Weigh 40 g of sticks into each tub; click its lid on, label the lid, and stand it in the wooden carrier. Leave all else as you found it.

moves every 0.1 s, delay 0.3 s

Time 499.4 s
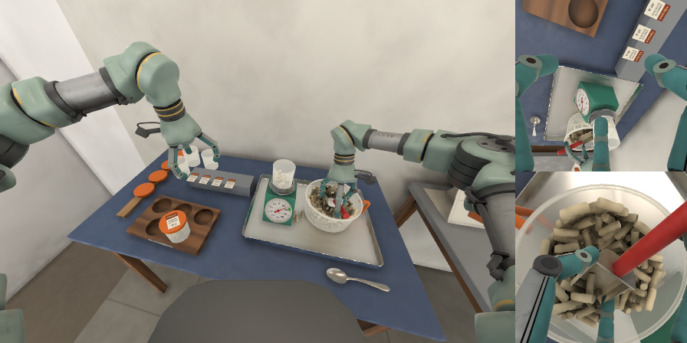C540 R573625352511596474401510495088t500489647i567540645m447542645e604552309 L454580351507599516440491579096t500556646i548472646m451472646e393537304 E500540

R499481479528493499500
R505479491521478501500
R512478504515465502500
R516478512512457502500
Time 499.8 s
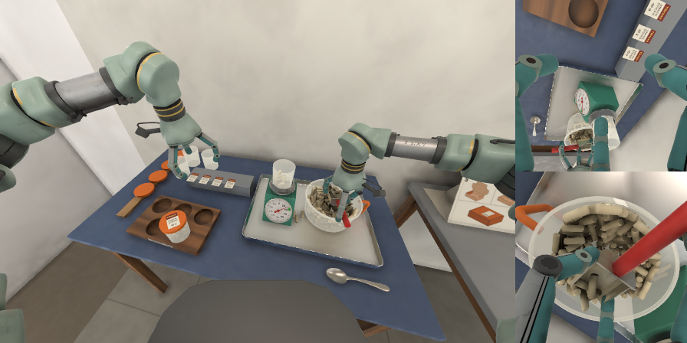C540 R573620347516599505401516499088t500489647i567540645m447542645e617549299 L454580351507599516440491579096t500556646i548472646m451472646e392537304 E500540

R516480514510455502500
R514482515508454502500
R511486516505454502500
R508490517502454501500
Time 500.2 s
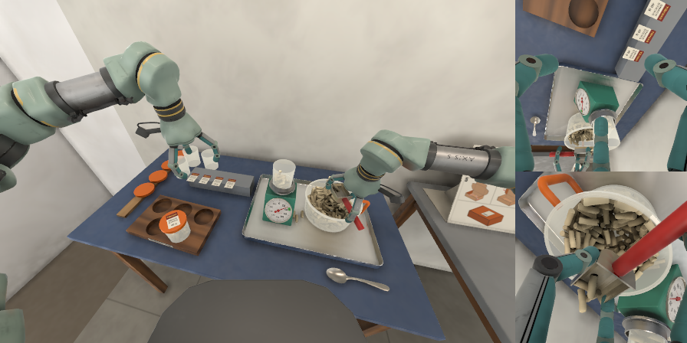C540 R575613347508595531406517471088t500489647i567540645m447542645e627549287 L454580351507598516440491579096t500556646i548472646m451472646e393537304 E500540

R505493517501454501500
R503494517501454501500
R501495517501453502500
R499495517502453502500
